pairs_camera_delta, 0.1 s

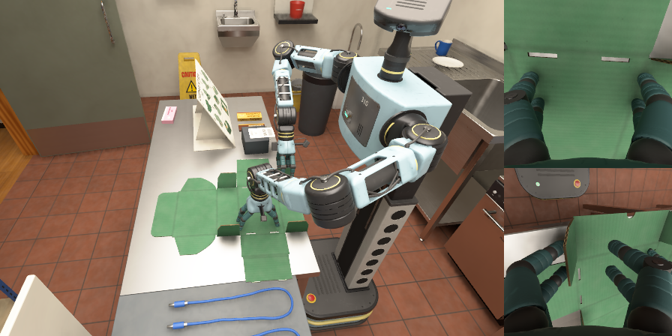R 131 17 1141, 2 95 33, 9 32 -94, 47, tips 19 -32 131, 19 31 131, -19 31 131, -19 -32 131. L 22 188 1026, -2 75 66, -99 7 -12, 112, tips 18 66 131, 19 -66 131, -19 -67 131, -19 67 131. Base. Camera 834, 2 -75 -66

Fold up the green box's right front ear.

R: position x=+1 y=+30 z=-28 rotation rx=+12.0 ry=-0.6 rz=+1.4 grip=-1 thumb thumb_x=+0 thumb_y=+1 thumb_z=+0 index index_x=+0 index_y=+0 index_z=+0 middle middle_x=+0 middle_y=+0 middle_z=+0 ring ring_x=+0 ring_y=+1 ring_z=+0 | L: position x=-1 y=+8 z=+4 rotation rx=-0.1 ry=-0.6 rz=-0.6 grip=-10 thumb thumb_x=+1 thumb_y=-2 thumb_z=+1 index index_x=+0 index_y=+5 index_z=+2 middle middle_x=+0 middle_y=+8 middle_z=+3 ring ring_x=+0 ring_y=-2 ring_z=+1 | base forward=+0 left=+0 turn_left=+0.0
